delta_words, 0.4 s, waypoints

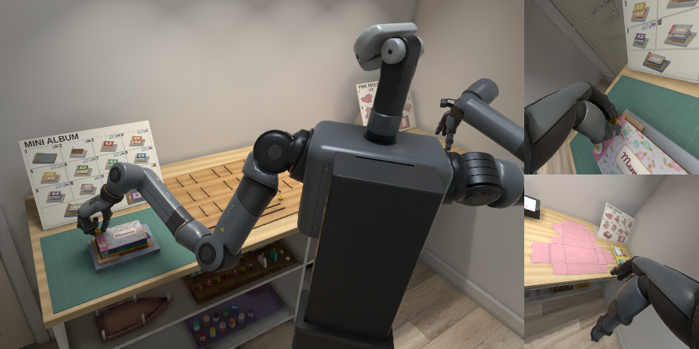R 653 509 1123, 0 100 0, 22 0 98, 96, tips 17 -13 122, 29 106 123, 6 107 125, -18 107 121. L -448 761 869, 0 100 -1, 98 0 18, 12, tips 18 -33 123, 25 -60 124, 6 -62 125, -13 -40 62. Base. Camera 847, 4 52 85, 100 -7 0

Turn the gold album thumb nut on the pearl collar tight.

R right 0 L down 1 cw 52 close 12t501490497i500504499m500504498r500500497 B500500500
